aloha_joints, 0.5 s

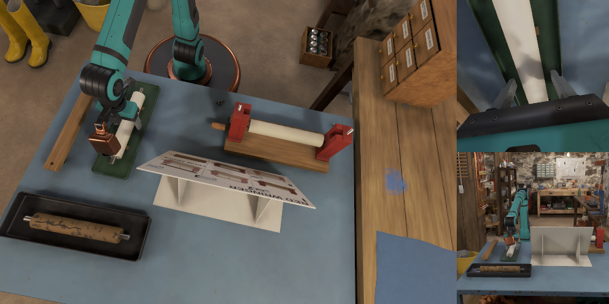R joints 2 1 109 0 70 -5, 648 -20 30, 0 0 -100, -5 100 0, 70. Camera 966 345 805, -38 0 -93, -25 96 10
[0.035, 0.016, 1.908, 0.001, 1.216, -0.090, 0.64]

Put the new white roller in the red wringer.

[0.035, 0.016, 1.906, 0.002, 1.219, -0.089, 0.30]
